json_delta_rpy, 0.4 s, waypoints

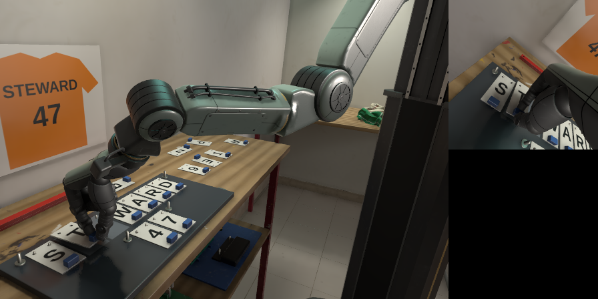R 722 34 51, 0 0 -100, 69 -72 0, 0, tips 19 43 149, 22 68 150, 8 54 76, -14 50 71. Base. Camera 689 551 381, -35 -88 -33, -94 35 6

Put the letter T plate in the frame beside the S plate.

{"arm": {"position": {"x": -1.9, "y": 0.7, "z": -2.0}, "rotation": {"roll": 0.0, "pitch": 0.0, "yaw": -3.9}, "thumb": {"thumb_x": 2.4, "thumb_y": 13.1, "thumb_z": -4.0}, "index": {"index_x": 2.0, "index_y": -12.1, "index_z": -3.7}, "middle": {"middle_x": 0.0, "middle_y": 0.0, "middle_z": -0.2}, "ring": {"ring_x": -0.1, "ring_y": 0.1, "ring_z": 0.0}}}
